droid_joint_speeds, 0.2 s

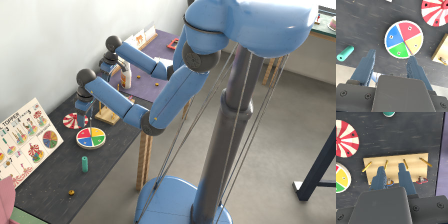R joints 9 3 109 -2 -101 3, 477 -287 169, 18 -6 -98, -22 -97 1, 26. L joints -25 15 94 2 -103 14, 498 17 168, 8 -7 -99, -20 -98 5, 61. Torso joints 721. Base. Camera 162 1113 1141, -1 -78 -62, -99 -8 12

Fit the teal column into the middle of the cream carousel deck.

[0.01, 0.00, -0.01, 0.00, 0.00, 0.00, 0.73, 0.43, -0.55, 0.52, 0.13, 0.31, -1.03, 0.47, 0.000, 0.000, 0.000, 0.00]
